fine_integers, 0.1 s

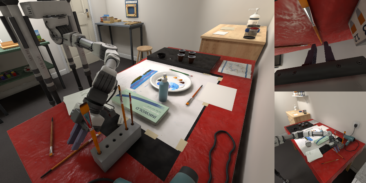R 847 -314 43, -3 -71 -71, 100 -4 0, 22. Base. Camera 1187 -368 417, -55 62 -56, 76 64 -4
84712,-31389,4341,17949,17334,-7493,2162,0,0,0

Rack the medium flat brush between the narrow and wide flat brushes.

84598,-32672,2648,17934,17327,-7479,2162,2,3,0
